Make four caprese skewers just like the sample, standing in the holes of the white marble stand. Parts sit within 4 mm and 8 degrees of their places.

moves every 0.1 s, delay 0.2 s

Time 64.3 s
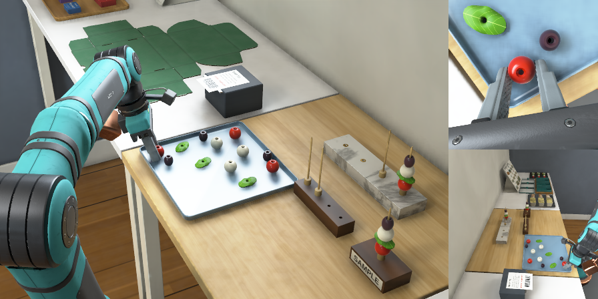C534 R462701545529596503511500401028

hold
R499499499
hold
hold
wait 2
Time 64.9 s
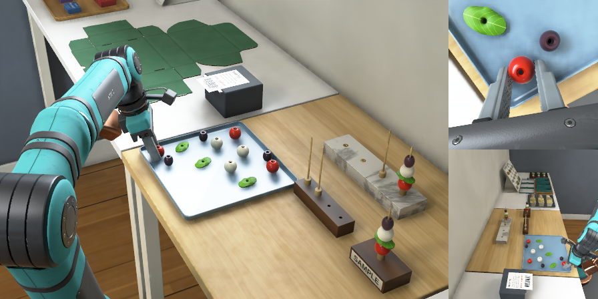C534 R462701545529596503511500401027

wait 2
R501484499500501499500
R505469499500503499500
R519455496500507500500
R535453493500511500500
R551457490500515500500
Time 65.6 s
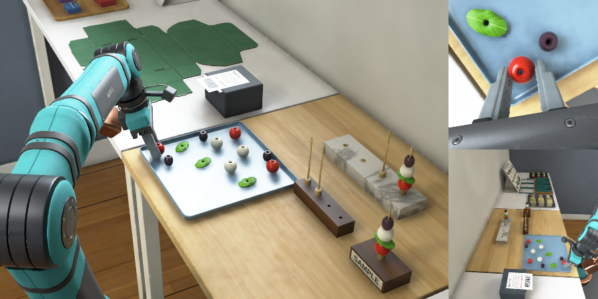C534 R463696545529596503509500400027

R560463489500518499500
R565469488500520499500
R568472488500522499500
R570475488500523499500
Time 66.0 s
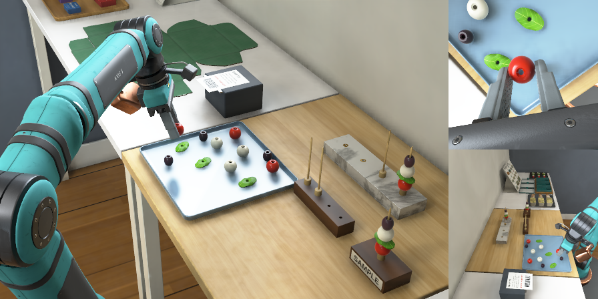C534 R479682541528596498493500400027

R571478487499524499500
R571480487499525499500
R571482487499525499500
R572483487499525499500
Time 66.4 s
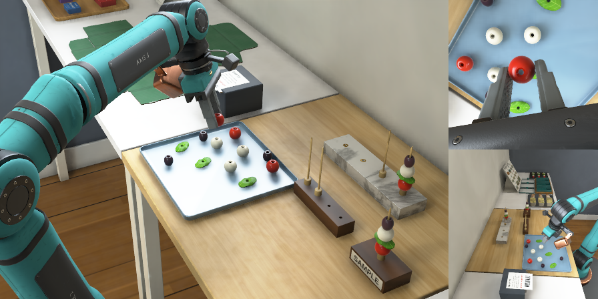C534 R502674537527596491467500405027

R572484487499525499500
R573485487500525499500
R572486486500525498500
R573488486500524498500
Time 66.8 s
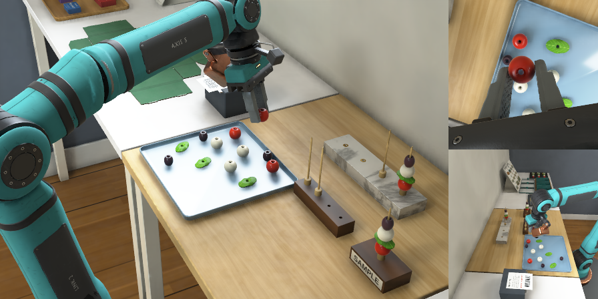C534 R525668533522596483442499419027

R573489486499522499500
R573491487499520499500
R573492486499519499500
R572493486499517499500
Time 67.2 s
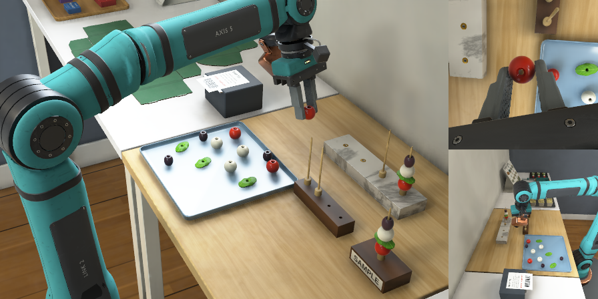C534 R549664528518596478422500437027

R569494487499514499500
R559496489500510499500
R545498492
R526499494
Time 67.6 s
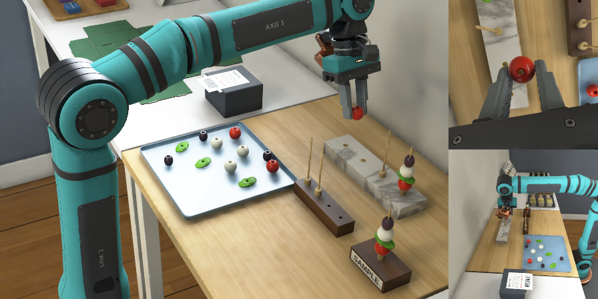C534 R573662523513596474412499453027

R512499497
hold
hold
hold
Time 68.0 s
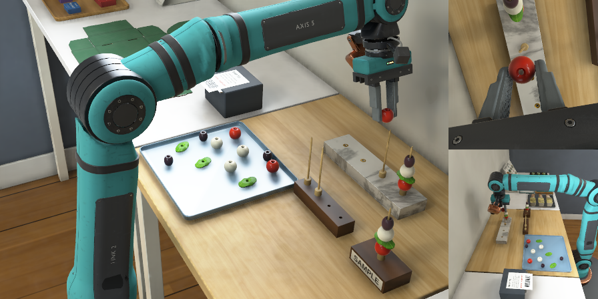C534 R582662521513596474410500455027

R503502493499500500500
R506505487
R506509486
R503512491
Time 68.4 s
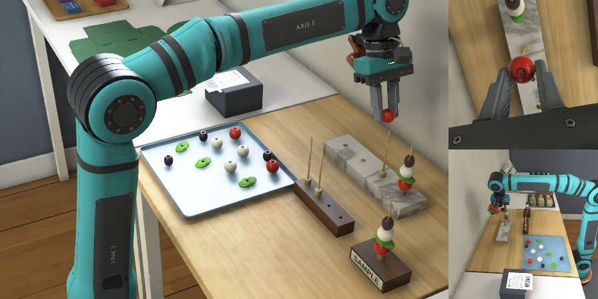C534 R583663520513596474411500455027

R500518497
R499524500
R499533500
R499540500
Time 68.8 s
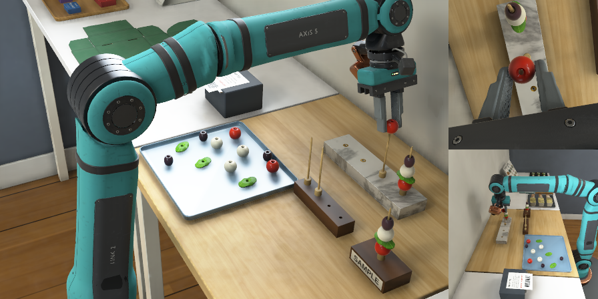C534 R584668518513596473411500455027

R499544499
R499544499
R499539499
R499532500
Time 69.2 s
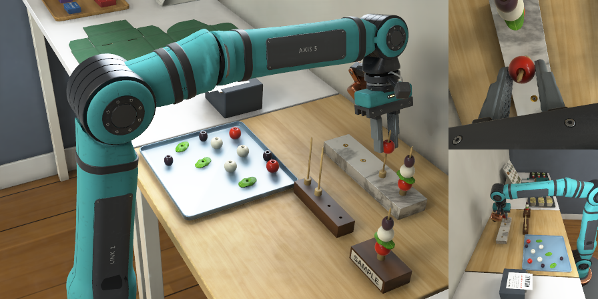C534 R584683518513595473411500455027

R499520500
R499510500
hold
hold
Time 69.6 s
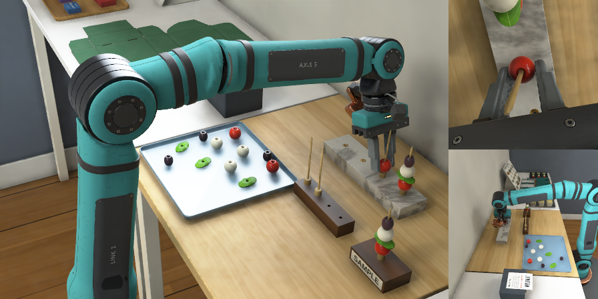C534 R584691518513595473411500455027

hold
R499499500501500500514
hold
hold
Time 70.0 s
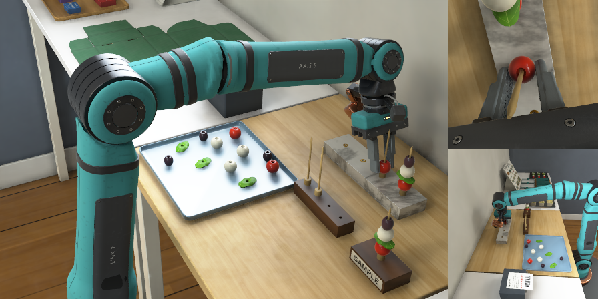C534 R584692518513596473411500455039

R499499499500500500500
hold
hold
R500483500
R500465500
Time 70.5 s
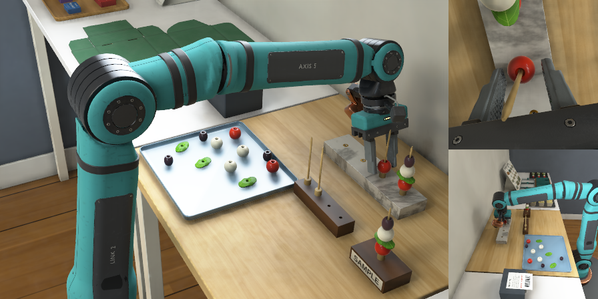C534 R584692518513596474411500455041

R499446500
R497438499
R491440499
R482449499500501500500
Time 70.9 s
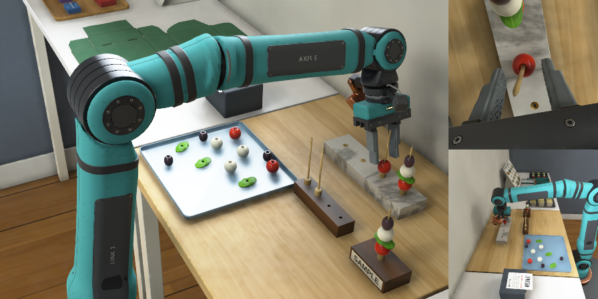C534 R584681518513596474411500455041

R465467500500504500500
R449483500501508501500
R439500500503517502500
R436510499506527502500
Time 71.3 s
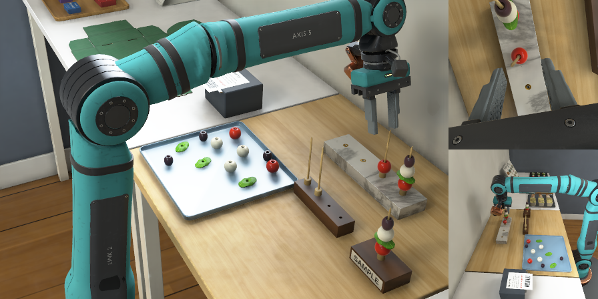C534 R577665518513596474410500457041

R439517500507535502500
R444520500508538502500
R448521500509539501500
R451521500509539500500
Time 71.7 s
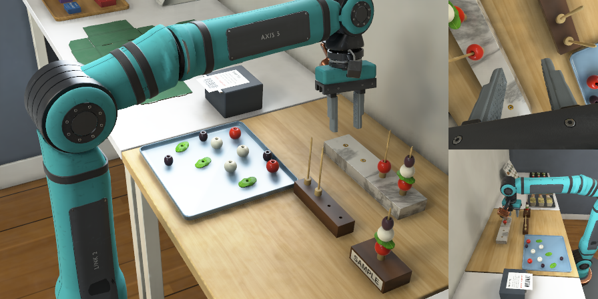C534 R557668518504597477401501486041

R452521499509540499500
R452522499508539498500
R452523500508539497500
R450525500508539496500
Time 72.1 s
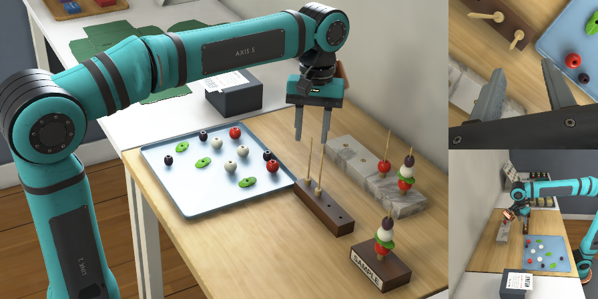C534 R541676519496599487405500531041

R448528500507537495500
R447529500506533495500
R454525500504523497500
R464519500503514498500
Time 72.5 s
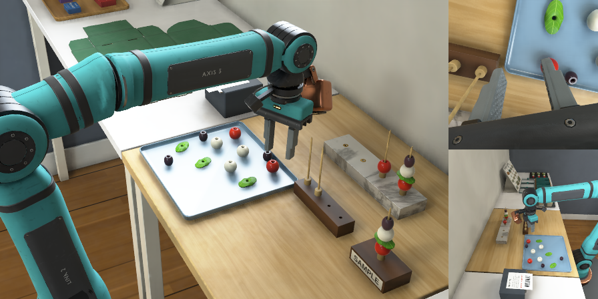C534 R524685519498600497427501568041

R478511499
hold
hold
hold
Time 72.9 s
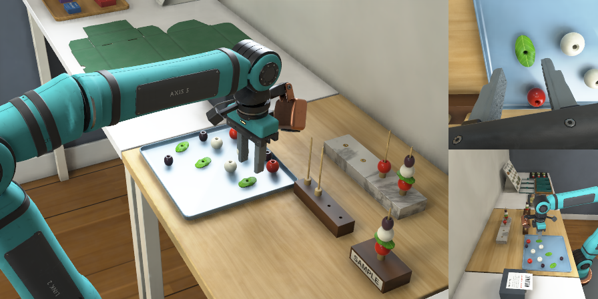C534 R513691520500600500440500580041

hold
R499511500500501500500
R499523500500502500497
R499531500
R499529500500501500497
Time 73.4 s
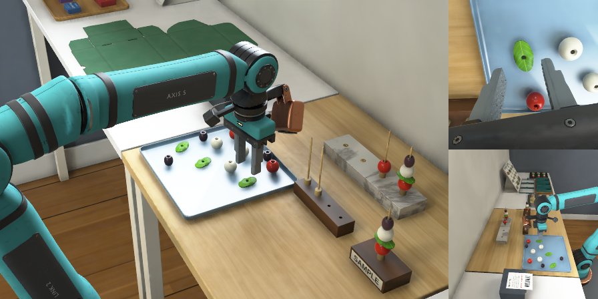C534 R513693520500600500440500580039

R499519499
R499509500500500500497
hold
R499500500
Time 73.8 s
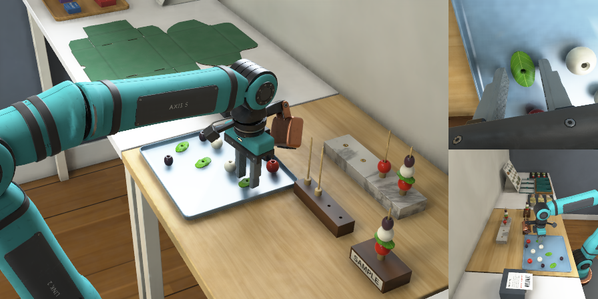C534 R513702520500600500441500581032

R499499499500500500497
hold
R499499499500500500497
hold
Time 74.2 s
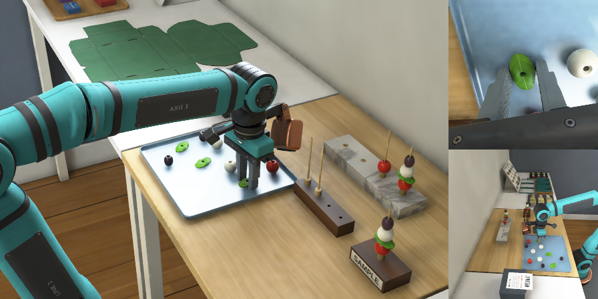C534 R513702520500600500441500581029

R499499500500500500497
hold
hold
hold
R500482500
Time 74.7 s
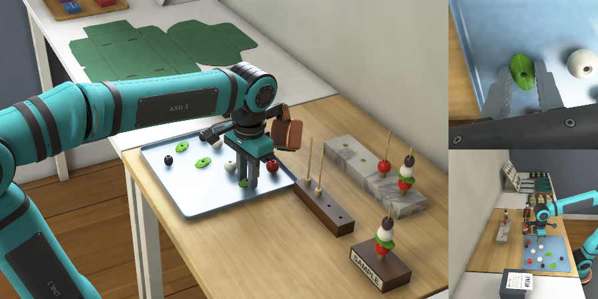C534 R513702520499600500441500581026

R503464499
R511445499500499499500
R521438499500496499500
R534438499500487500500
R544442499500478500500
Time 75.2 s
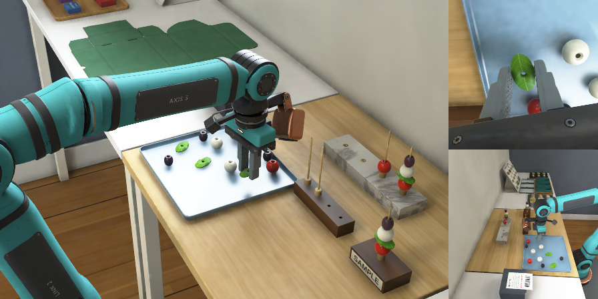C534 R515691520500600500441500580026

R551449499500468500500
R555456499500462500500
R557464498500458500500
R558470498500457500500
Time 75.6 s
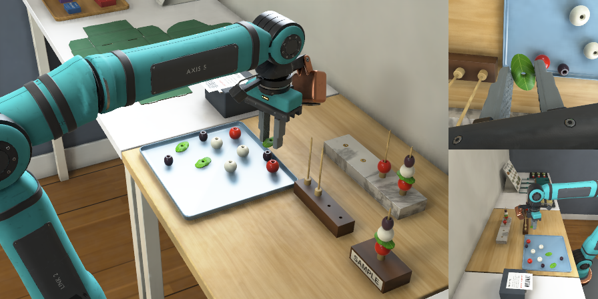C534 R529672519500600500422500563026

R559476498500457500500
R560480498500457500500
R564486498500457500500
R567491498500458499500
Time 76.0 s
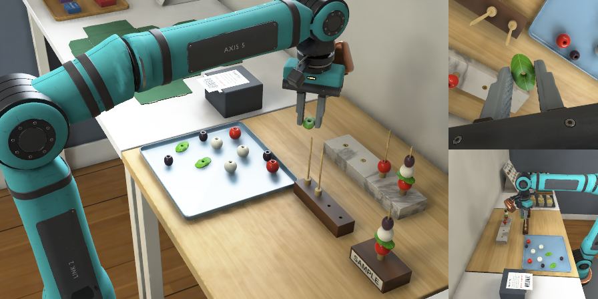C534 R548662518500600500402499519026

R569500498500461499500
R567507498499466499500
R556512498499476500500
R542513499499486500500
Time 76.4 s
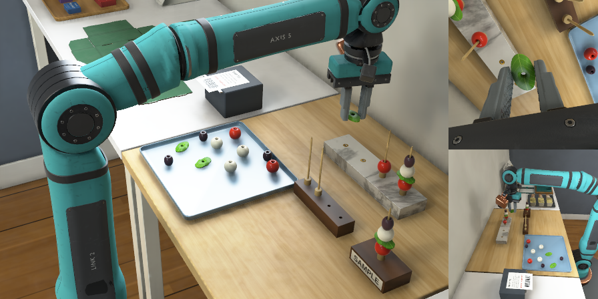C534 R570660518500600501404500472026

R523508499500494500500
R510503499
hold
R499500500500500499500
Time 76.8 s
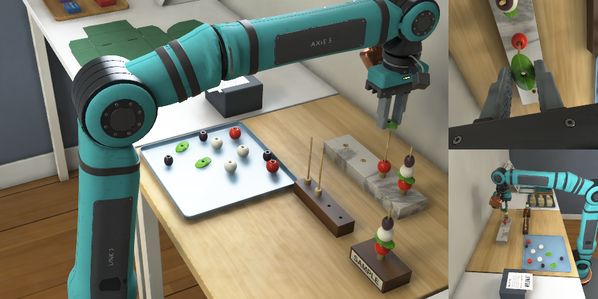C534 R584664517499600500410499456026

R499500500
hold
hold
R499503500
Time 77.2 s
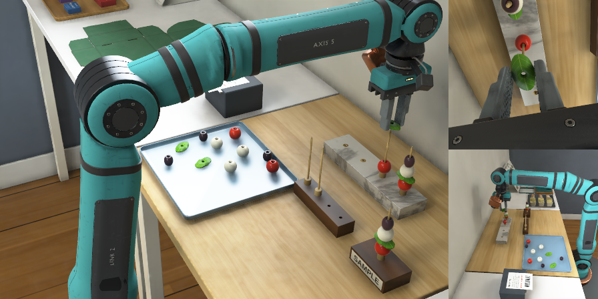C534 R584664517500600500410500456026

R499507500
R499512500
R499515500
R499522499
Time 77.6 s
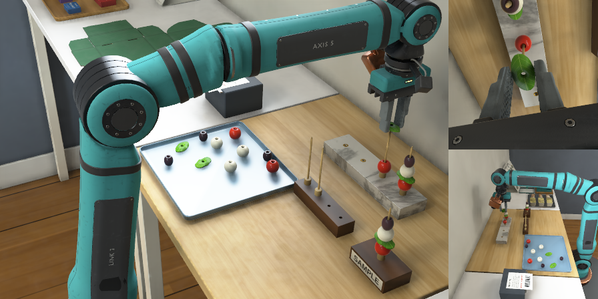C534 R584666517500600500410500456026

R499530499
R499535499
R499537500
R499533500
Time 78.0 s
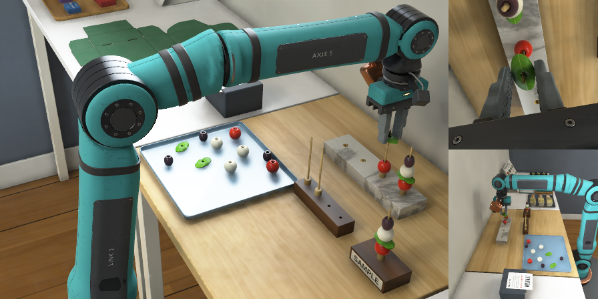C534 R584675517500600500410500456026

R499527500
R499516500
hold
hold
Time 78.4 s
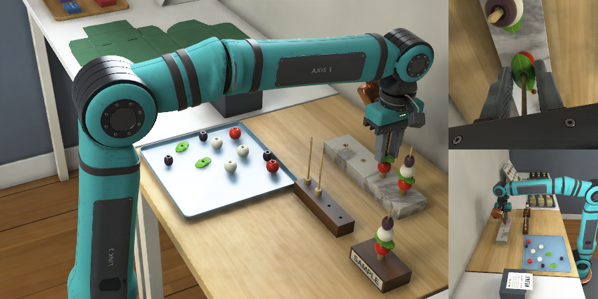C534 R584686517500600500410500456026

hold
R499499500500500500513
hold
hold
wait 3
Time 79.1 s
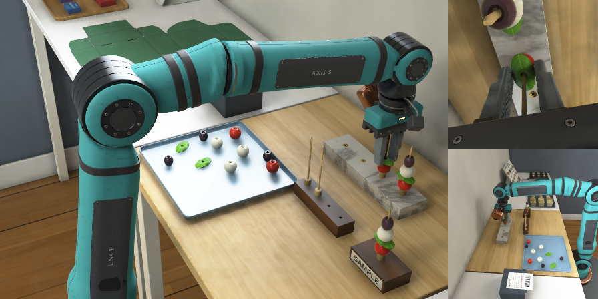C534 R584686517500600500410500456026

hold
R499499499
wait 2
R499482500
R498464500
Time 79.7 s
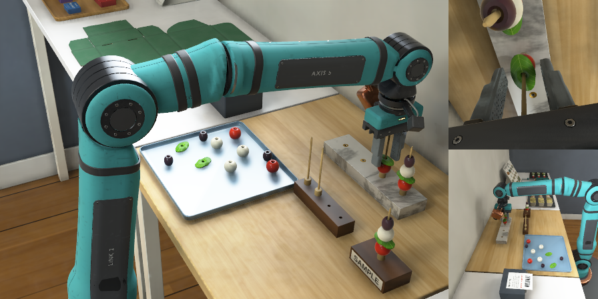C534 R584686517500600500410500456039

R496445500
R491440501
R478448503
R462461506500500500504
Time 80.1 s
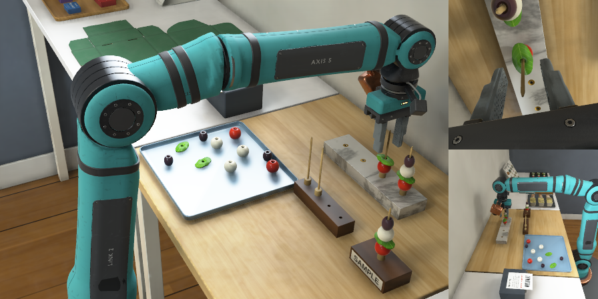C534 R584672517500600500410500456039

R445481508
R434496510
R430510511
R429518511
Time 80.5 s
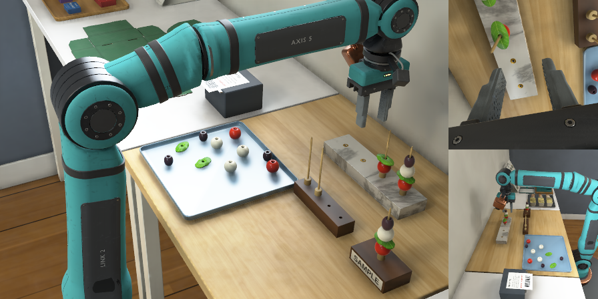C534 R569663520500600500410500456043

R431523510
R432526510
R432528510
R433529510
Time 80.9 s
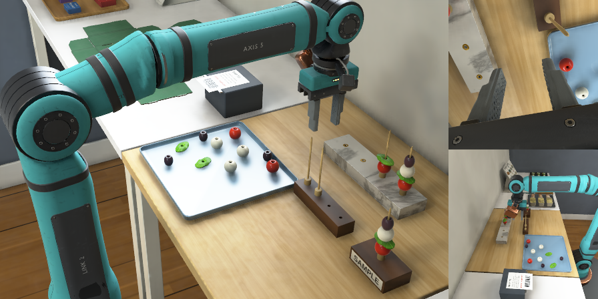C534 R546670524500600499410500456043

R434531510
R435531510
R436532510
R439530509
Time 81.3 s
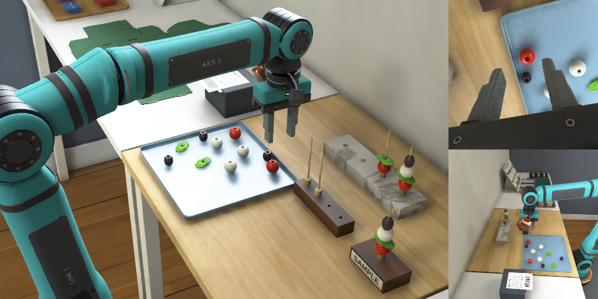C534 R524680528501600499410500456043

R448526507
R460519505
R476512504
hold
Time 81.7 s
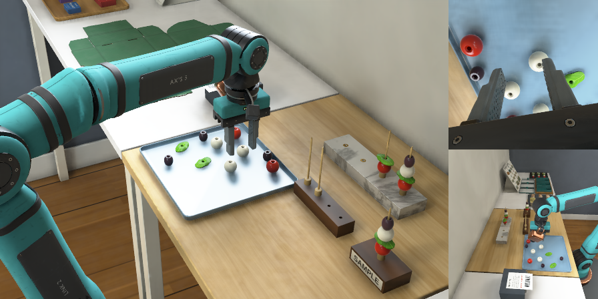C534 R506690531501600499410500456043

hold
hold
hold
R499510499
R499521499500500500497
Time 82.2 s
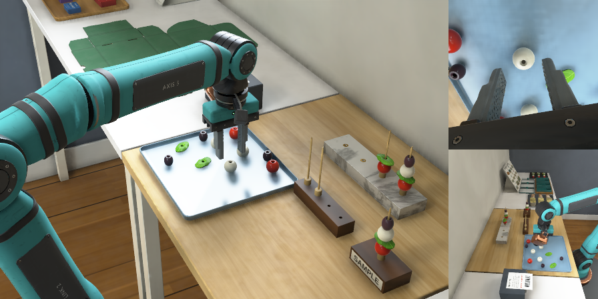C534 R504691532500600500410500456043

R499528499
R499527499500500500497
R499517499
R499509499501500500497
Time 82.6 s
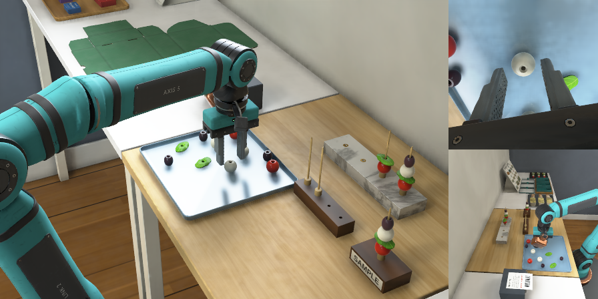C534 R504698532500600500410500456037

hold
hold
hold
R499499500500500500497
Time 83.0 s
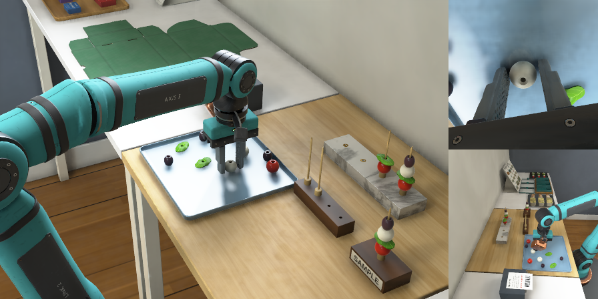C534 R504701532500600500410500456034

R499499500500500500496
R499499500500500500497
hold
R499499499500500500497
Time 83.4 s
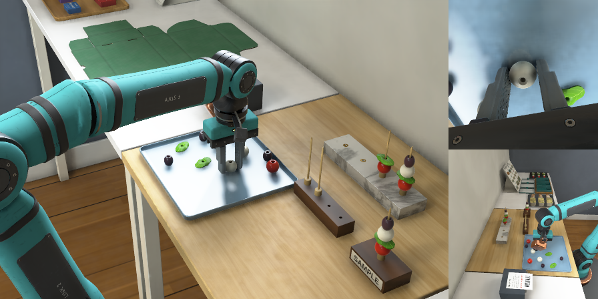C534 R504701532500600500410500456029

hold
hold
hold
R501485499
R505472499
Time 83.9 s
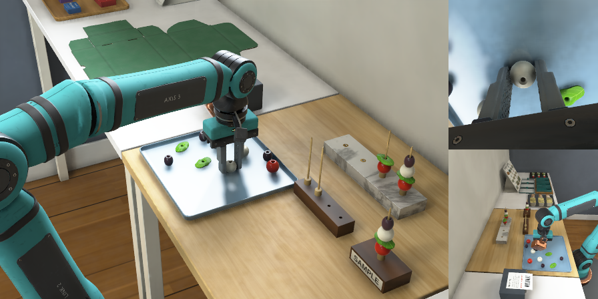C534 R504701532500600500410500456027

R520460497
R535459494
R551461491
R558463490
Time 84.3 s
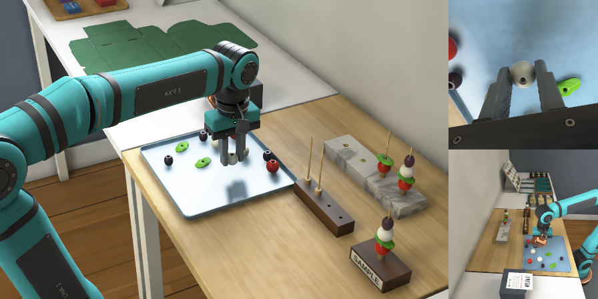C534 R507693531500600501410500456027

R563466489
R564468489
R566471488
R566472488
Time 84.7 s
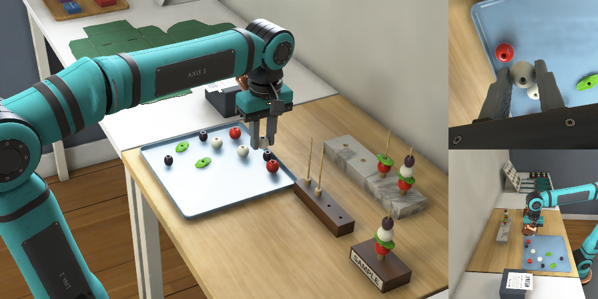C534 R526681528499600501410500456027

R567474488
R568475488
R568476488
R568477488
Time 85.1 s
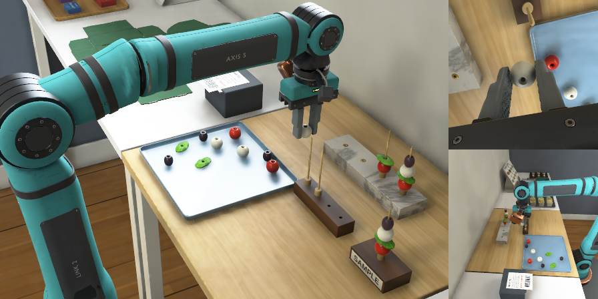C534 R548672524499600501410500456027

R567480489
R565484489
R555490491
R542495492
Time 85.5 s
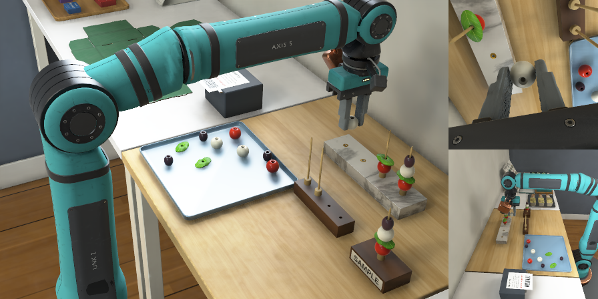C534 R570665519499600501410500456027

R524497495
hold
hold
hold
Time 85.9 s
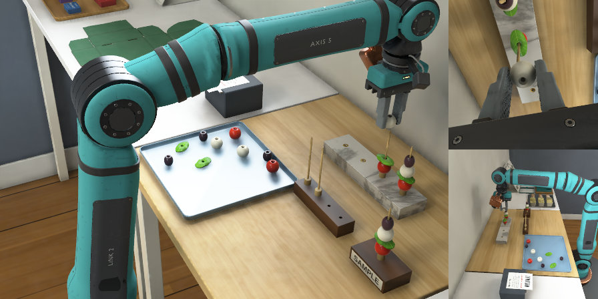C534 R584663517499600501410500456027

R499500501
hold
hold
hold
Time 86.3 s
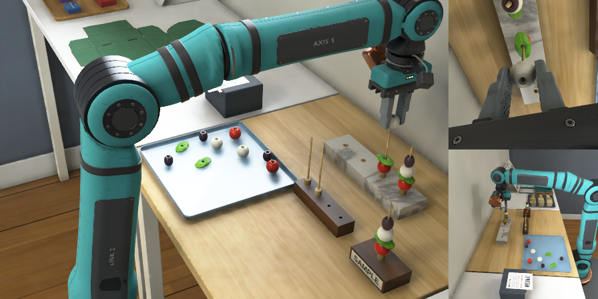C534 R584663517500600500410500456027

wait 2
R499504500
R499509500
R499516500
R498522500
R498531500
